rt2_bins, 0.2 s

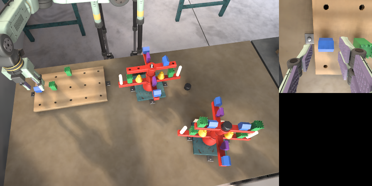R 684 -387 73, -1 0 -100, -5 100 0, 44. Camera 1126 -23 776, -45 8 -89, 13 99 2

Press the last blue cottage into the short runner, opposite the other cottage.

0 128 128 112 128 128 128 162
